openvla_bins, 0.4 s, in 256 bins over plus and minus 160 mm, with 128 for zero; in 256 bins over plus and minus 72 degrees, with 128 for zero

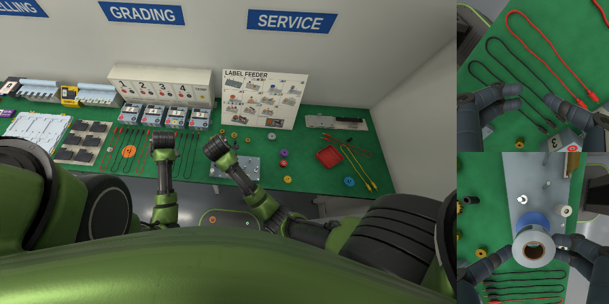R -40 21 815, 0 44 90, -4 90 -44, 50, tips 0 -34 132, 12 33 134, -12 34 134. L -280 -2 852, 1 42 91, -57 -74 35, 28, tips 0 23 129, 12 -22 130, -12 -22 131. Base. Camera 843, 0 -42 -91

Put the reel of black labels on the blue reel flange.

128 138 150 128 128 128 71 128 128 128 128 128 128 128 128 128 128 128 128 128 128 128 56 128 128 128 128 128 128 128 128 128 128 128 128
